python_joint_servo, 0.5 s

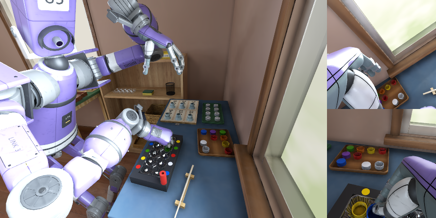R joints 93 29 -86 120 20 -73 111, 477 68 66, 6 50 -86, 99 -11 1, 0, tips 15 38 125, 17 51 125, 6 44 66, -10 42 59. L joints 132 26 -58 111 72 -115 74, 483 46 380, 0 0 -100, -100 0 0, 96, tips 15 12 123, 21 -106 124, 4 -106 125, -13 -107 122. Torso joints 338. Base. Camera 620 -419 492, -26 85 -46, 96 25 -8
right.servo_j([1.620, 0.510, -1.502, 2.103, 0.346, -1.268, 1.939])
right.gripper.move(0.000)
right.move_thumb(0.015, 0.038, 0.125)
right.move_index(0.017, 0.051, 0.125)
right.move_middle(0.006, 0.044, 0.066)
right.move_ring(-0.010, 0.042, 0.059)
left.servo_j([2.301, 0.457, -1.013, 1.939, 1.251, -2.006, 1.288])
left.gripper.move(0.096)
left.move_thumb(0.015, 0.012, 0.123)
left.move_index(0.021, -0.106, 0.124)
left.move_middle(0.004, -0.106, 0.125)
left.move_ring(-0.013, -0.107, 0.122)
torso.move(0.338)
base.move(0.000, 0.000, 0.000)

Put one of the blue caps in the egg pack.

right.servo_j([1.595, 0.541, -1.523, 2.206, 0.314, -1.304, 1.945])
right.move_thumb(0.016, 0.044, 0.123)
right.move_index(0.017, 0.052, 0.124)
right.move_middle(0.006, 0.044, 0.067)
